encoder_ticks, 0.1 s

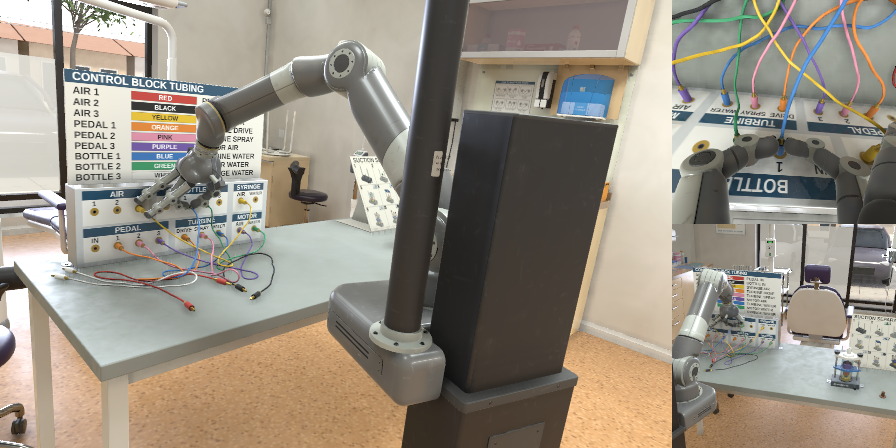R joints -12 39 21 77 -36 49 -84, 747 322 980, 40 16 -90, -37 93 0, 5, tips 0 -18 158, 30 127 155, 0 10 160, -30 126 156. Torso joints 691. Base. Camera -573 540 1283, 86 -44 -24, -43 -90 10
1909,2495,2290,2926,1641,2603,1091,5,0,-18,158,30,127,155,0,10,160,-30,126,156,691,0,0,2048

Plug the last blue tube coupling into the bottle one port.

1901,2499,2283,2917,1637,2612,1103,0,0,-18,158,30,127,154,0,9,159,-30,126,156,691,0,0,2048
